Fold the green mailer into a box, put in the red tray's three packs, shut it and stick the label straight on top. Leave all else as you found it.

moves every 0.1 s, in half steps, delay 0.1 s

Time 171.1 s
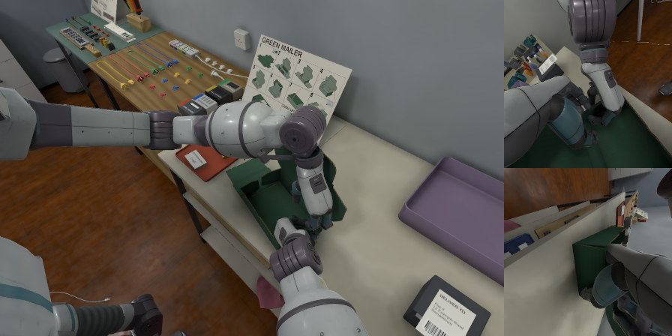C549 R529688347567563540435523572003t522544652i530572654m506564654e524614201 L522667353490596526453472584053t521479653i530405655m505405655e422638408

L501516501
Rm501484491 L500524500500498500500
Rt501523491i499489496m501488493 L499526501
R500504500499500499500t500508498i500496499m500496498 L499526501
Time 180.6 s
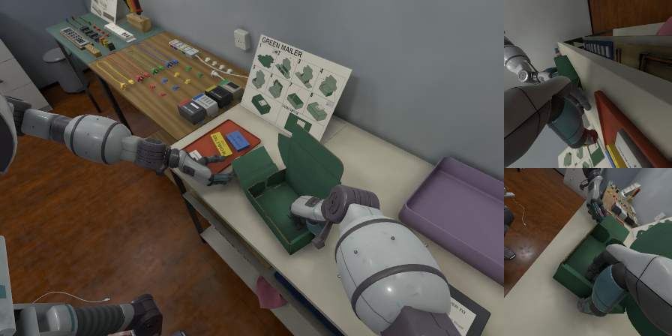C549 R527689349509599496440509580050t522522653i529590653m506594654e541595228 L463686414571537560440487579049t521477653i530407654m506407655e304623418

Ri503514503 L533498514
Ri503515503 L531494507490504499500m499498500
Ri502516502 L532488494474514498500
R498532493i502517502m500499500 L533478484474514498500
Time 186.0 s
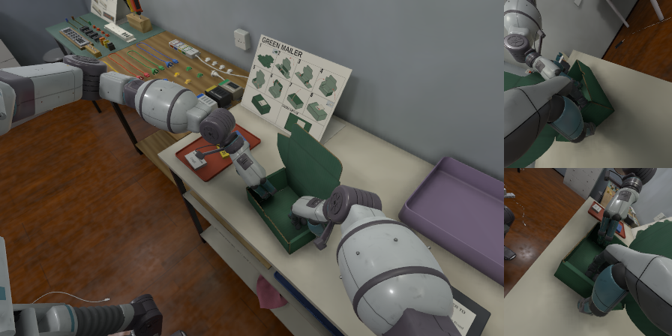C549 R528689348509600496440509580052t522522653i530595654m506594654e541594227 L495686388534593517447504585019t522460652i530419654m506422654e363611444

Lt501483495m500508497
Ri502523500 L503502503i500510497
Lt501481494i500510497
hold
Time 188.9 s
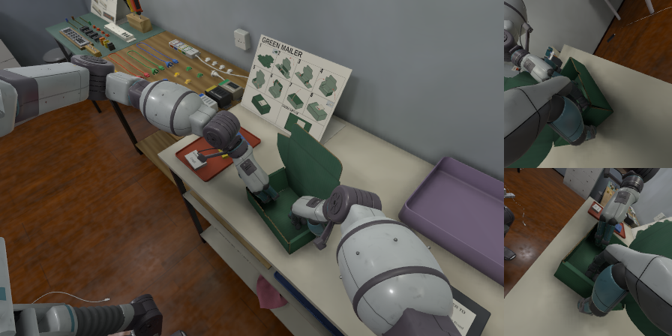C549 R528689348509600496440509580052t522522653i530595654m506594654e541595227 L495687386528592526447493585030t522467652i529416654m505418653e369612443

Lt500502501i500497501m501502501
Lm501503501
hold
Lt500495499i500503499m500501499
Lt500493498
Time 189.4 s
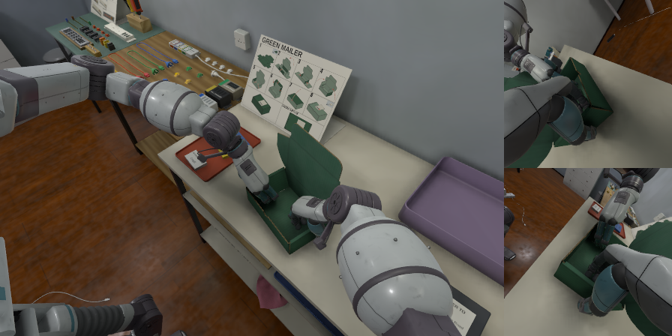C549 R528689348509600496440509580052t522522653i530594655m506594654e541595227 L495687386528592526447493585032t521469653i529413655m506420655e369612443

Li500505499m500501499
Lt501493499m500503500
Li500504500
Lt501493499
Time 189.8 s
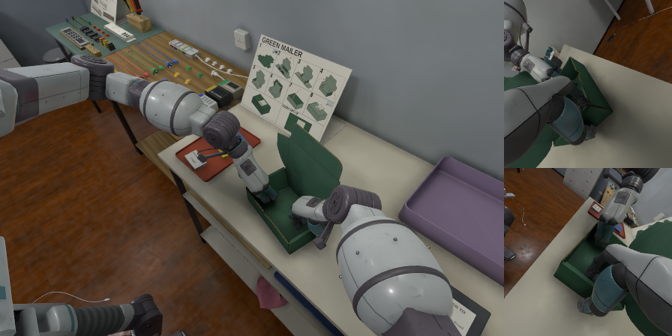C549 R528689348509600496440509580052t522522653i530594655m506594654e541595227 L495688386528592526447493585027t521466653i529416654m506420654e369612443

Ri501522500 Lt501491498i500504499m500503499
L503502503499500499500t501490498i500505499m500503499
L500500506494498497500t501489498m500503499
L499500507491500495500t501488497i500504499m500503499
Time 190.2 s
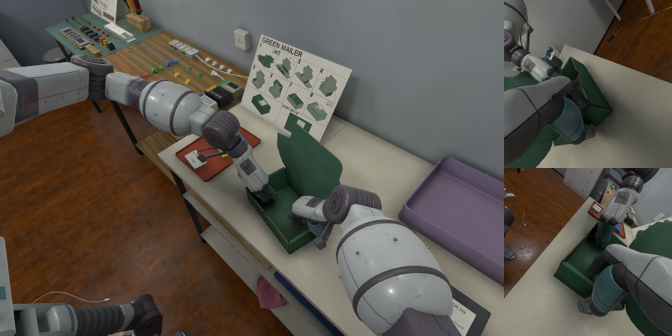C549 R528689348509600496440509580052t522522653i530594655m506594654e541595227 L495688387529592525447494585023t522464653i529419653m506422654e369612443

L499500507490500493500t501488497i500505499m500504499
L498498509490500493500t501488497i500506499
L498498509491500495500t501488497m500505499
L499500507491500495500t501487497i500508498m500507498
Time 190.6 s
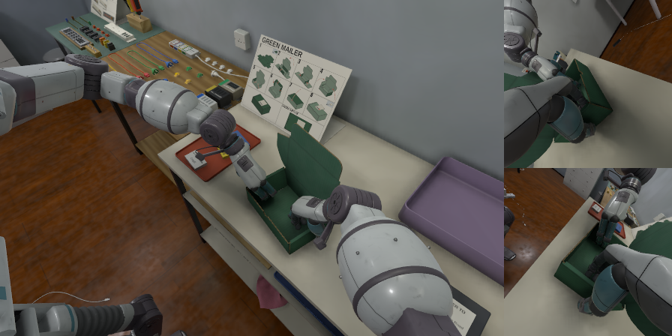C549 R528689348509600496440509580052t522522653i530594655m506594654e541595227 L494687387533593518447502585020t522461652i529420654m506422654e365611444

L499500507491500495500t501486496i500509497m500508497
L500500506494500497500t501485496i500510497
Lt501484495i500510497m501509496
Lt501483495i500510497
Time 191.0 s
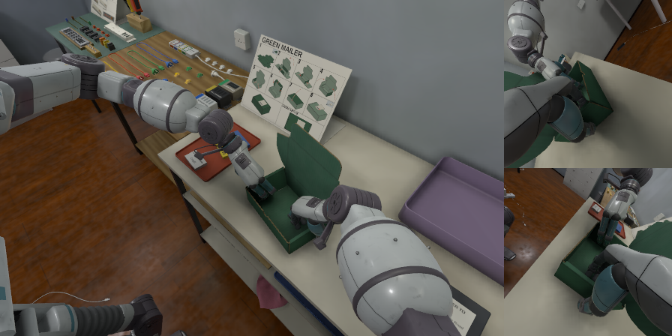C549 R528689348509600496440509580052t522522653i530595655m506594654e541595227 L494687388536592514447508585018t522460652i530421654m505423654e362611444

Ri502520500 Lt501482495i500511497
hold
L500500503494500497500t501481494i500512497m500510497
Ri502519500 L499498504490500493500t501479493i499513496m500511496
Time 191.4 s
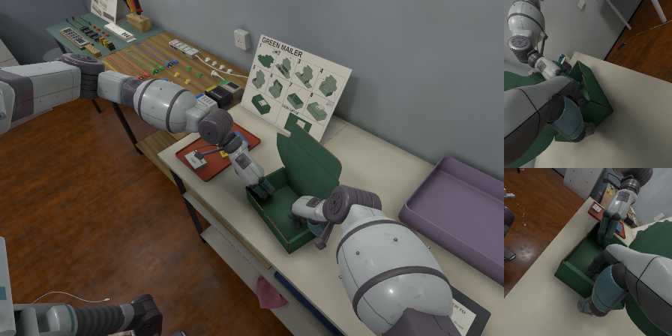C549 R528689348509600496440509580052t522522653i530595655m506594654e541595227 L494687388536592513447508584018t522460653i530421654m506423654e362610444

L497498503486502492500
L499496504484502491500t501477492i499514495m500512495
L499494507483500489500t502476492
Ri501518500 L500494506483500489500t502474491i500513496
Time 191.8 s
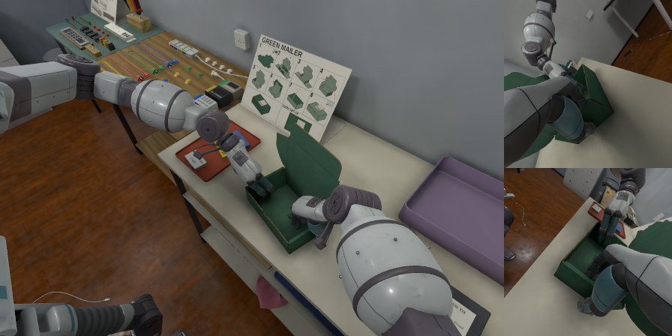C549 R528689348509600496440508580052t522522653i530595654m506594654e541595227 L494686388542591503449521583015t522460653i529424653m506425654e358611444

Ri501518501 L499494504488500492500e484504496
L501496501t502473490i500512496m501511495
Lt502473490i500512496m501512495
Ri501518501 Lt502472489i500512496m501512495
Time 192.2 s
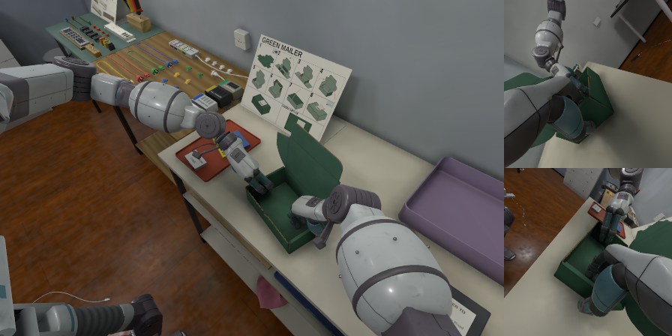C549 R528689349509600496440509580052t522522653i530595654m506594654e541595227 L493686389546589497450528582009t522457652i529428652m506427654e355612443

hold
Lt502470488i500510496m501511495
hold
L504500496503502500500t502469487i500511496m500512495
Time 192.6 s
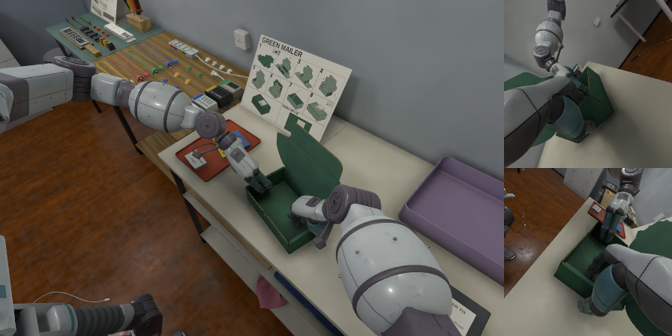C549 R528689349509600496440509580052t522522653i530595654m506594654e541595228 L493686389546589498450528582005t522456652i530431652m507429653e355612443

Ri500518501 L505504494513506504500
R495512493500504492500e503490497 L504506493519508506500
R494472489507514487500i501518502 L505506491520510508500
R493430490506514484500i501514501 L504506493516508506500
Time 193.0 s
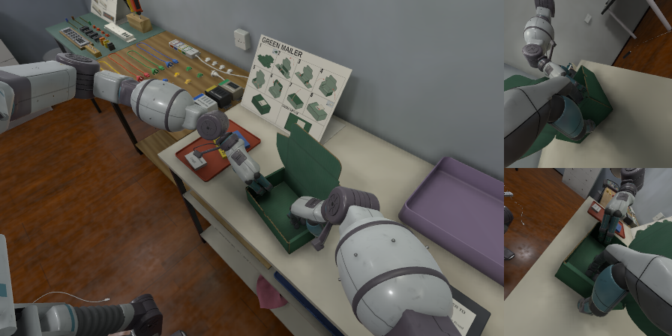C549 R527688348510599497442509581057t522522653i530605655m506594654e541594226 L493687389543590504453518586004t523455652i530431652m505431653e357610444

R494400497499508486500i500491500 L500504497510504504500
R487404518490502491500i499484499e515452522
R479426552484502496500i499485499e521460571
R474452582482502499500i500492499e522476612
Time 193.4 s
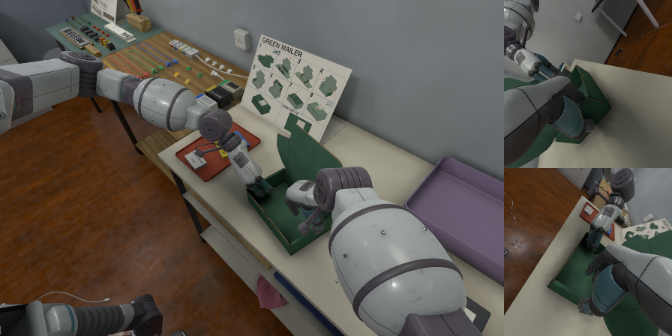C549 R525668349519598494448515584055t522522653i530600655m506594654e542585223 L494687388541591509455512589003t523454652i530430653m505431653e361609445

R472474599480502501500e517488635
R465490603482502502500e509496638 Lt500471487i499513494m501511494
R459494601487502502500i500499500e500500633
R452498597492500500500e492504618
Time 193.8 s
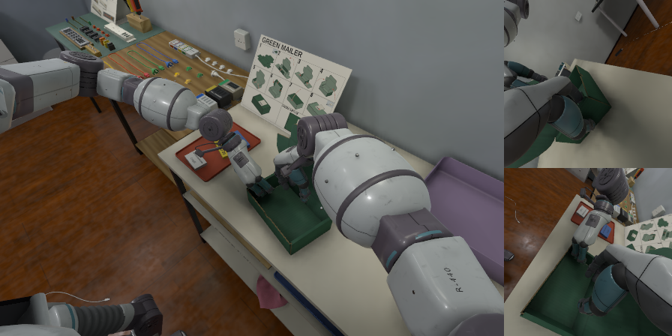C549 R518663370517597480449526582052t522522653i530595655m506594654e546581250 L494687388541591509455512589003t523454652i530430652m505431653e361609445

R447504593e486508607
R458514573e485512578
R479530532e490518534
R496530504e496516504
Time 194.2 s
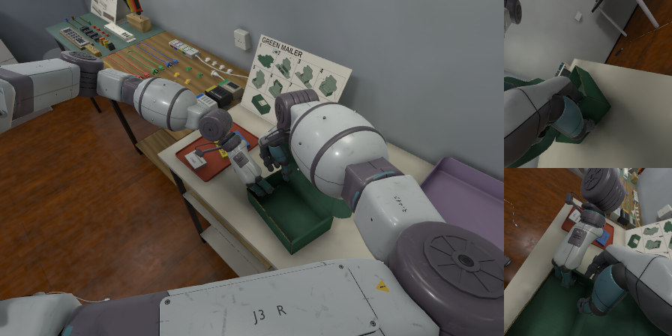C549 R508664387517596477449529581052t522522653i530594655m506594654e543582273 L494687388541591509455512589003t523453652i529429652m505430653e361609445

hold
Lt499472488i500514495
hold
hold
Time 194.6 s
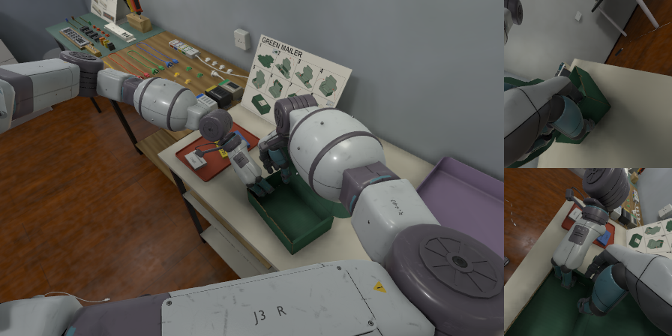C549 R508667387517596478449528581052t522522653i530594655m506594654e543584274 L494687388541591509455512589003t522453652i529429652m505430653e361609445

hold
hold
R501504499
hold
hold
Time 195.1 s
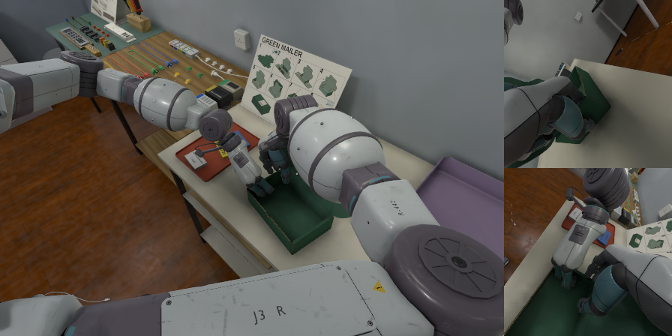C549 R508667387517596478449528581052t522522653i530594655m506594654e543584273 L494687388541591509455512589003t522453652i529429652m505430653e361609445

hold
R501508501500498500500
R501516501500494500500
R501524501 L500504500501500501500
R501526499 L500504500503500503500t498475490i500512496
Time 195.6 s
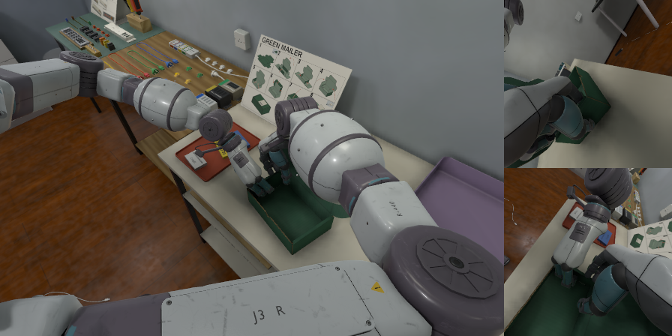C549 R509669387518596478447528580052t522522653i530594655m506594654e542585274 L494687388541591509455512589003t522453652i529429652m505430653e361609445

R504528496 L500506500506500503500t497480492i500509497m501510496
R505534494i500503501 L501508499507500504500t496483494i500508498m501509496
R507538493i500505501 L501510499509500505500t496486495i500507498m501508496
R508540488i500507502 L503510500509500508500t497488496i501505498
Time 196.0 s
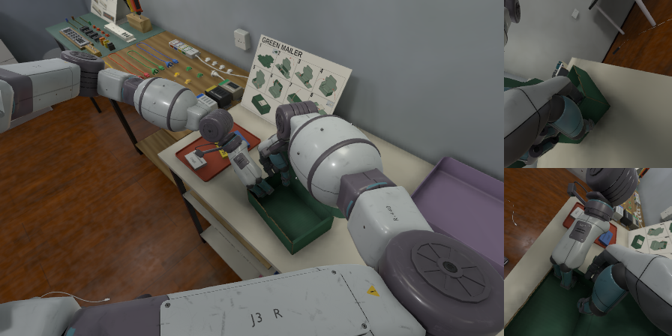C549 R508671388517597480447526581049t522522653i530589653m506593654e542587273 L494687388539591512455507589004t521453652i529428653m505430654e363609445

Ri500509502m500503501 L504510501507500507500t498490496m501507496
Ri500511502 Lt498491497i500504498m501506497
Ri501512503 L503508503t499490496i500505498
R509538490i501513503m500504502 Lt500485495i500508498m500507497
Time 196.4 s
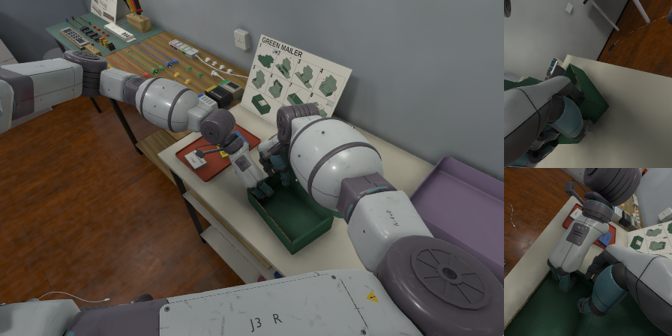C549 R508672388516597482446524581048t522522653i529588653m506592654e542588272 L493688388536592517455501589004t519454652i530428653m506430653e365609445

R509534490i501514503 Lt500487496i500506498m500506497
R509504490i501515503m500504502e503484506 Lt500496499i500502499m500502499
R512476484494500495500i501516502m500504501e508470494 Lt500501500i500499500m501500500
R525472455504504498500m500501500e513478439 Lm500499500
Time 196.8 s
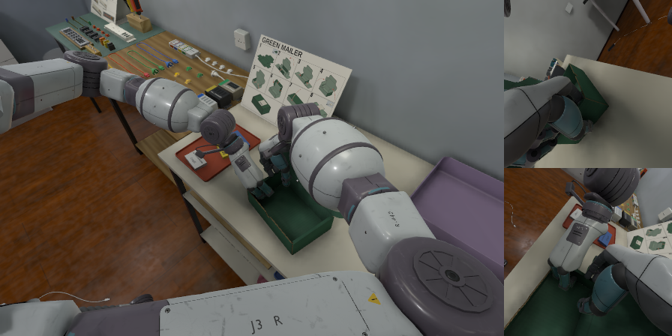C549 R509671387516597481447524581052t522522653i530593655m506595655e542587272 L493688388536592517455501589005t519454652i530428653m506430653e365609445

R542478422516510504500i500500499m500499499e515492380 Lt500501500i500499500m500499500
R550490399521514506500i499492499m500498499e509502348 L501494496i500499500m500499500
R548496395521512506500t500502500i499504499m500497499e498506346 L501486493t500503500i500496500m500497500e502490504
R546494406517508502500t500503500i500503500m500496500e489498365 L500468497499496504500t501509500i500492500m500491500e502480507
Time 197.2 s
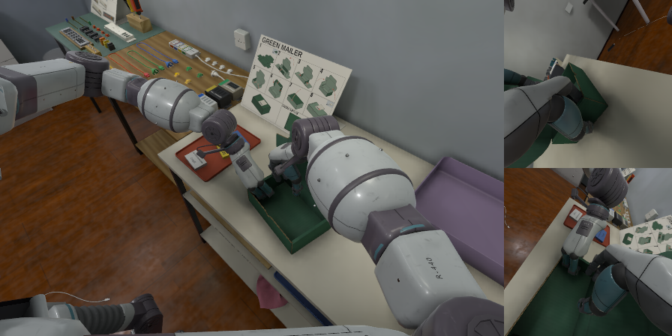C549 R517667373513599489452516586056t522522653i530601655m506596655e545586250 L494689388536592517455501589009t519456652i530426653m506428653e365609445

R542492416511506500500i500501500e485490386 L494456497495490509500t502511501i500491501m500490501e502478507
R536492419508506500500i500492500e483488397 L493452496495490512500t502508501m500492501
R536492419507506498500i500489500m500499500e479488399 L493448496496490510500
R538490418508506497500t500502500i500499500m500498500e475486403 L493448493496490510500i500500501
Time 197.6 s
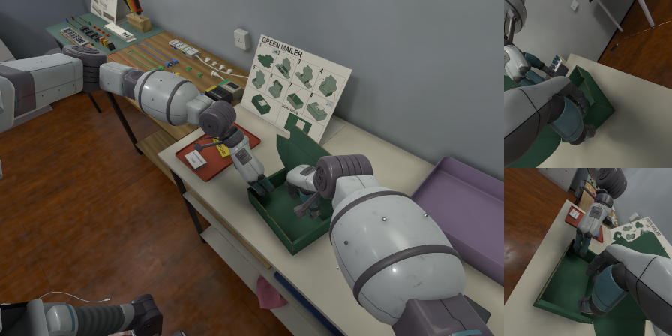C549 R526664354512599500456506590051t522524653i530601655m506592655e542584223 L493680387530594516450501587028t520466653i530417654m506419654e365605446

R539490416508504497500t500511498i500497499m500496499e470482402 L490448499495488512500t501502500i500499500m500498500
R539490416508504497500t499500500i500497500m500500499e466482407 L470456530488478516500t501505500i500496500m500494500
R538490418508506497500t500501500i500496500m500500499e461482410 L446462562482466519500t501508500i500492500m500491500
R536490419508506500500t500494501i500496501m500502501e458482413 L419478567478460521500t500511500i500490500m500489500
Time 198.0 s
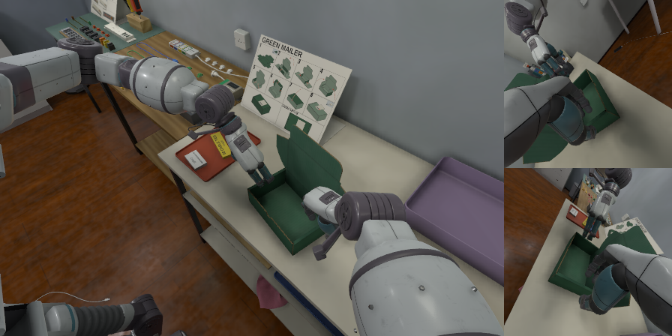C549 R535662335515599506460500592041t522531652i530595654m506589654e536580201 L489668388520597514441500580033t521468653i530416654m506415654e363599448

R532490426507504498500i500498500m500501501 L403492555478462521500t500512500i500489500m500489500
R519496452504502498500 L399502551484476518500t500512500i500489500m500489500
L402504556491494513500t500512500i500488500m500489500
R503504500 L404510563495514509500t500511500i500489500m500489500
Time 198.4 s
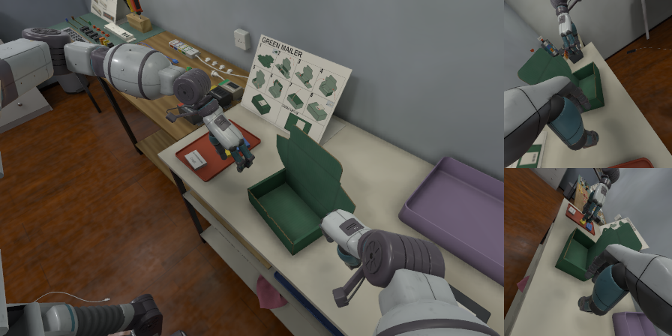C549 R541659321517598512463495593045t521525653i530591655m506591655e528577185 L469665401504600503422501563059t521482653i530402654m506402654e342591448

L405512570499528504500t500511500i500489500m500489500
L407514572499534501500t500511500i500489500m500489500
L408520570499534501500t500509500i500491500m500492500
L415538566500522503500i500495500m500495500
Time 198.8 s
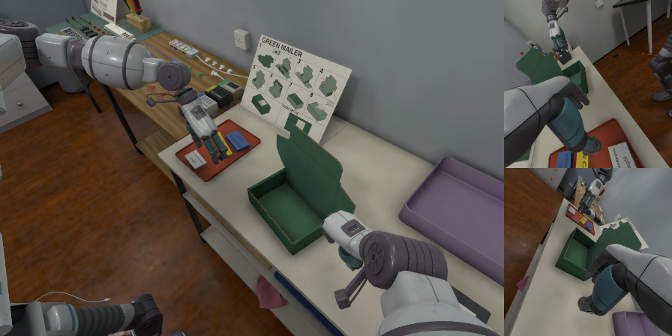C549 R541660321517598511463496593046t521525653i530591655m506591655e528577185 L447667415501600500433500574087t521495653i530388655m506388654e325583445

L426552560e464480489
L453540536
hold
L500502500
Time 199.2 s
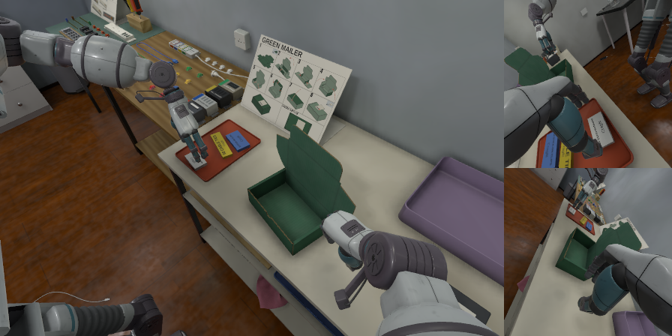C549 R541660321517598511463496593046t521525653i530591655m506591655e528577185 L432675427500600500441500580097t521501653i530383655m506383654e317579443

hold
hold
hold
hold
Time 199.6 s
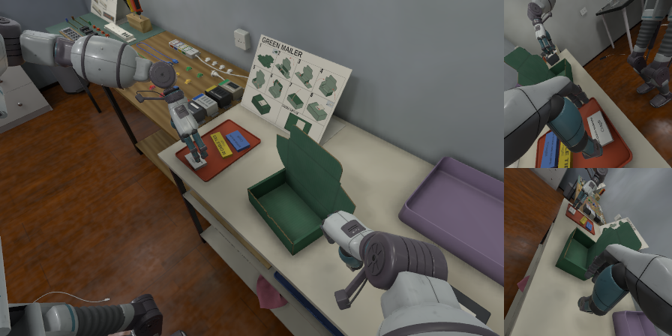C549 R541660321517598511463496593046t521525653i530591655m506591655e528577185 L432675427500600500441500580097t521501653i530383655m506383654e317579443

R499498501
hold
R500500500
hold
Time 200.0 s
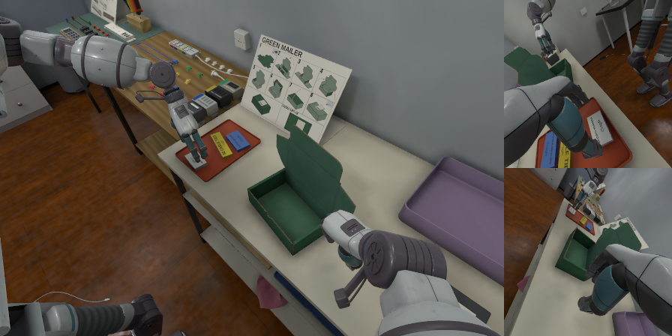C549 R541659321517598511463496593046t521525653i530591655m506591655e528577185 L432675427500600500441500580097t521501653i530383655m506383654e317579443

hold
L499520501
L497540503
L496548504500502500500
L496544504
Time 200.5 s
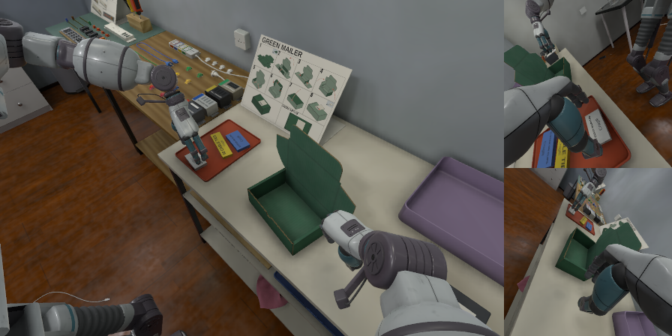C549 R541659321517598511463496593046t521525653i530591655m506591655e528577185 L432679427500600500441500580097t521501653i530383655m506383654e318581443

L497536500
L499528499
L500526500
L500524500
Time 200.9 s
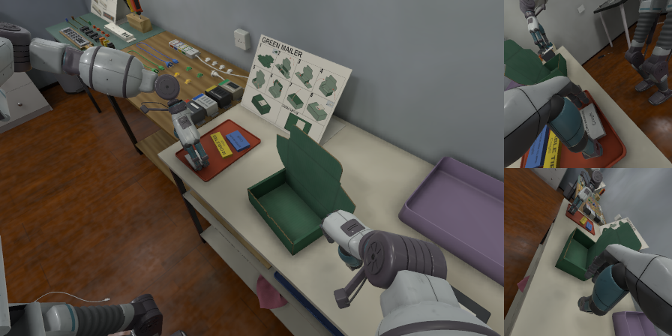C549 R541659321517598511463496593046t521525653i530591655m506591655e528577185 L431688427500600500441500581097t521501653i530383655m506383654e320584443

L500514500
hold
hold
Lm499499501
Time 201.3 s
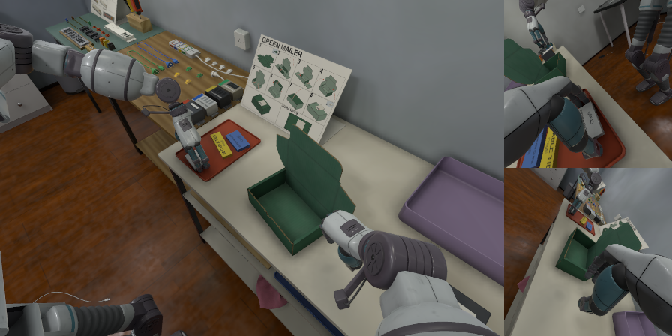C549 R541659321517598511463496593046t521525653i530591655m506591655e528577185 L431690427501600499441501581097t521501653i530383655m506384653e320585443

Lt500497500i500502500m499502501
L499502501t500493500i500505500m500506501
L499496501t500490500i500508500m500510501
L499496501t500494500i500510500m500511500
Lt500494500i500505500m500505500
Lt500499500i499500500m499500500
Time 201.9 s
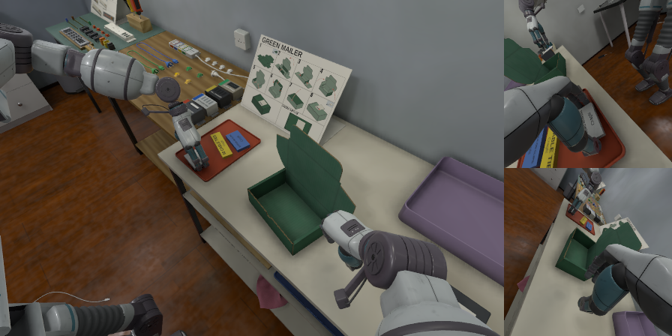C549 R541660321517598511463496593046t521525653i530591655m506591655e528577185 L431689428500600500441500581082t521494653i530391655m506392654e320585443

Lt500493501i500501500m500501500
Lt500489501i500505501m500503500
L500498500t500486500i500508500
L500490500m500505500
